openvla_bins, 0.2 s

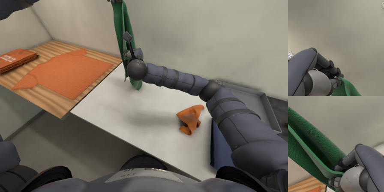R -92 -223 506, -70 -31 65, 68 -57 46, 0, tips 14 39 126, 22 52 126, 5 51 127, -12 47 122, -28 49 110. L -99 -387 384, 19 3 98, 9 99 -5, 0, tips 14 -47 123, 22 -57 127, 5 -48 122, -12 -47 121, -28 -49 109. Base. Head 0 52. Camera 568, 0 -62 -78

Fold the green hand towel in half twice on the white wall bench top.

134 128 123 128 131 121 0 128 128 128 128 128 128 128 128 128 128 128 128 128 128 128 126 129 124 126 129 130 0 128 128 128 128 128 128 128 128 128 128 128 128 128 128 128 128 128 128 128 128
